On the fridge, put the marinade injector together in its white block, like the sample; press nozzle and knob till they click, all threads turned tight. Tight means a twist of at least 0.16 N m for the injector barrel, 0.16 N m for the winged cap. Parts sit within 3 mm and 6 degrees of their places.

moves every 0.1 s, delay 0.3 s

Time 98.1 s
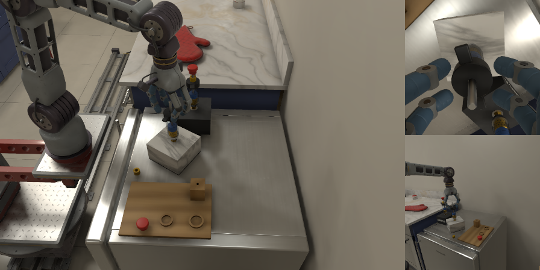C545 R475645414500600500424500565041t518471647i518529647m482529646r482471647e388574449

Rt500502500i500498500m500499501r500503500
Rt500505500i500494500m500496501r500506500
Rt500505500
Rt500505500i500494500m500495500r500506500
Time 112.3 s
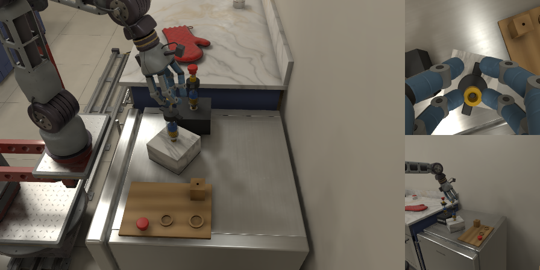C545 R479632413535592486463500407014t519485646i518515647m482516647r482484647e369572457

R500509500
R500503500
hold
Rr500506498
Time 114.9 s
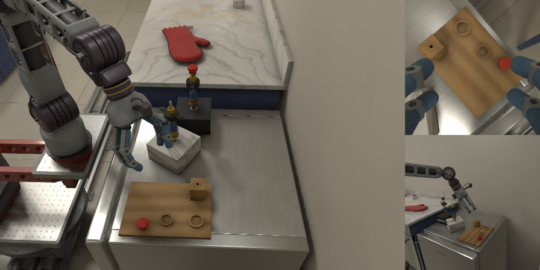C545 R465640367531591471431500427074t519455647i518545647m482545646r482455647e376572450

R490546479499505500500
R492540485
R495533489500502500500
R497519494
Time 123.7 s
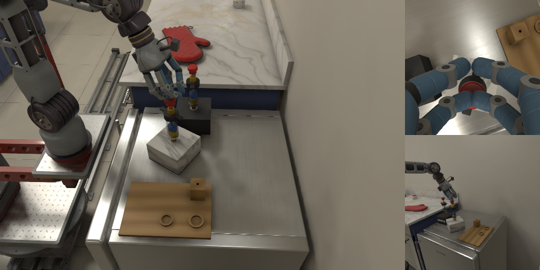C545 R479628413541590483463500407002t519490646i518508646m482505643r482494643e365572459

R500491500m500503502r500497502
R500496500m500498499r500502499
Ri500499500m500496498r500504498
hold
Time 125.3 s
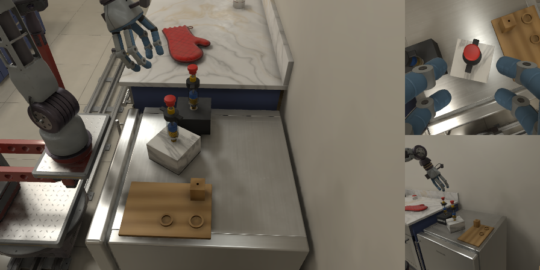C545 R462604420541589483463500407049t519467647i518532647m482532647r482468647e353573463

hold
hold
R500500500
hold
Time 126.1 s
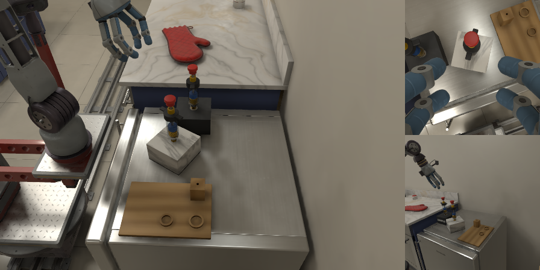C545 R457600422541590483463500407050t519467647i518533647m482533647r482467647e348574465

hold
hold
hold
hold
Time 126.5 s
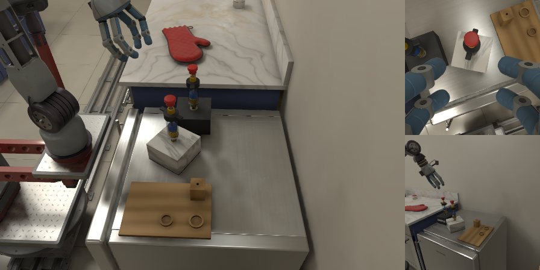C545 R457600422541590483463500407050t519467647i518533647m482533647r482467647e348574465

done
